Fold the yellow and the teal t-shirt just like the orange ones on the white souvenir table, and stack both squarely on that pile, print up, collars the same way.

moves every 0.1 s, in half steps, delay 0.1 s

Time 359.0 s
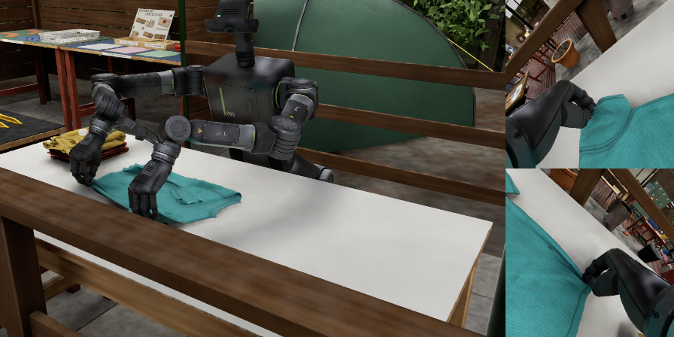C520 R381636597498600498445497417000t514553619i522552624m503556625r487550621l472552610e372588695 L434631535500600499555501583000t517447618i523441626m503447624r487449622l472448610e519597586

R504484507495500504500 L514462522497500503500t502480488m501507497
R506484510495500504500i501479490 L517460525m501507497l500501500
R508484509494500502500m502487494 L521460530497500503500
R509484511494500502500 L523460533495500504500t502479488i496525489
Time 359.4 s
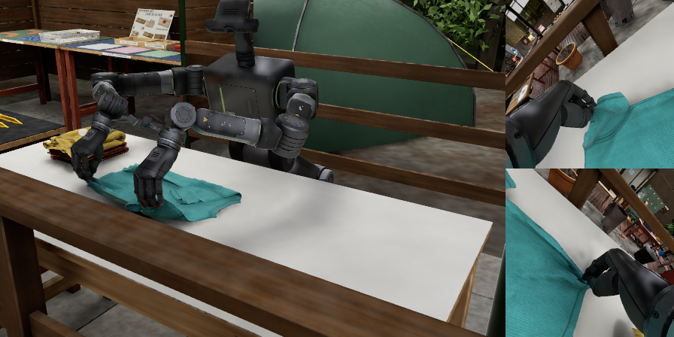C520 R382633598496600495445493417000t514553619i523551624m503556625r487549621l472551610e371588697 L436624539498600497555503583000t518447618i524441627m504448624r487450622l472448610e524596585

R509486511493500504500i497484492 L524464534494500502500
R508486512494500505500 L524466534494500502500m501507496r500501500e530490495
R508486512494500505500 L524470537495500504500t503479487i497527488m501508496e533490495
R508488512493500504500t506522487 L526476536495500504500
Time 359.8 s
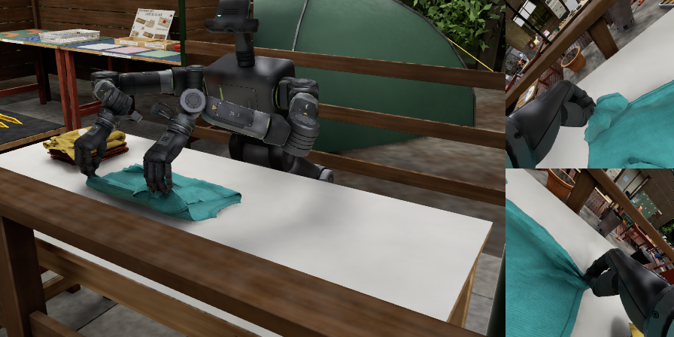C520 R383630600493599490445488417000t513552619i520552624m503556626r487549621l472551610e370587699 L441616546496600493555508583000t517446619i522440627m504448624r487451622l472449610e531594584

R508490512494500502500i500482491r500499500 L526480536495500504500i497527488
R506492510494500502500 L526480536494500502500l501501500
R508492509495500504500 L523482536494500502500
R508494509495500504500 L522486534495500504500
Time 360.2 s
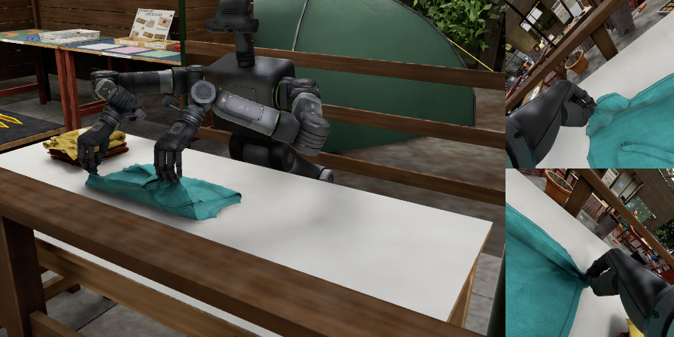C520 R384628602490598485446482418000t512553619i520551624m503557627r487549621l472551610e369587702 L447612554493599488554514583000t518446619i523440627m504449623r487451622l473449610e539594583

R506496510495500504500 L519490528497502503500
hold
L505498506500500500500
R500498500 L500498503
